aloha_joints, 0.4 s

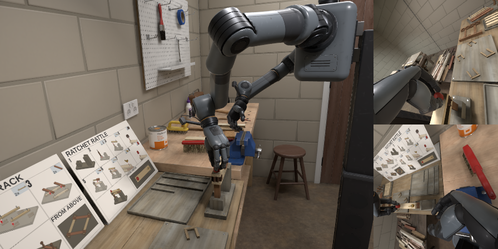R joints 36 54 -71 99 -73 39 -131, 365 31 210, -60 74 -29, 64 23 -73, 23, tips 17 27 123, 25 67 125, 6 67 124, -14 67 121. L joints 58 79 -99 122 82 -86 -158, 325 365 148, -3 -1 -100, 83 -56 -2, 14, tips 17 -32 123, 25 -61 124, 6 -62 125, -13 -41 62. Torso joints 917. Base. Camera -35 1103 538, 52 -81 -28, -85 -53 -5
[1.015, 1.387, -1.734, 2.125, 1.436, -1.506, -2.761, 0.14, 0.017, -0.032, 0.123, 0.025, -0.061, 0.124, 0.006, -0.062, 0.125, -0.013, -0.041, 0.062, 0.620, 0.943, -1.231, 1.733, -1.278, 0.682, -2.290, 0.24, 0.017, 0.027, 0.123, 0.025, 0.067, 0.125, 0.006, 0.067, 0.124, -0.014, 0.067, 0.121, 0.917, 0.000, 0.000, 0.000]

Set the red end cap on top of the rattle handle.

[1.014, 1.382, -1.734, 2.124, 1.436, -1.506, -2.756, 0.11, 0.017, -0.033, 0.123, 0.025, -0.060, 0.124, 0.006, -0.061, 0.125, -0.013, -0.041, 0.062, 0.620, 0.943, -1.231, 1.733, -1.278, 0.682, -2.290, 0.25, 0.017, 0.028, 0.123, 0.025, 0.067, 0.125, 0.006, 0.067, 0.124, -0.015, 0.068, 0.121, 0.917, 0.000, 0.000, 0.000]
